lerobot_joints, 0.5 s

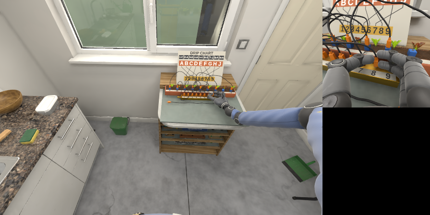R joints 67 42 -125 61 40 -14 -168, 1070 -440 907, 96 20 -18, 20 -98 -5, 7, tips 0 -16 158, 15 10 158, -15 16 160. Torso joints 896. Base. Camera 138 -7 1711, 68 2 -73, 2 -100 0
{"j1.pos": 67.2, "j2.pos": 41.9, "j3.pos": -125.1, "j4.pos": 60.9, "j5.pos": 40.2, "j6.pos": -14.5, "j7.pos": -168.0, "grip.pos": 4, "thumb_x.pos": 0.0, "thumb_y.pos": -16.3, "thumb_z.pos": 157.7, "index_x.pos": 15.2, "index_y.pos": 10.3, "index_z.pos": 158.2, "middle_x.pos": -15.2, "middle_y.pos": 15.6, "middle_z.pos": 159.9, "t1.pos": 895.6, "forward.pos": 0.0, "left.pos": 0.0, "turn_left.pos": 0.0}

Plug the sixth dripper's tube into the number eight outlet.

{"j1.pos": 67.2, "j2.pos": 41.9, "j3.pos": -125.1, "j4.pos": 61.1, "j5.pos": 40.3, "j6.pos": -14.5, "j7.pos": -168.1, "grip.pos": 13, "thumb_x.pos": 0.0, "thumb_y.pos": -21.5, "thumb_z.pos": 158.8, "index_x.pos": 15.2, "index_y.pos": 20.6, "index_z.pos": 160.5, "middle_x.pos": -15.2, "middle_y.pos": 19.8, "middle_z.pos": 160.1, "t1.pos": 895.7, "forward.pos": 0.0, "left.pos": 0.0, "turn_left.pos": 0.0}
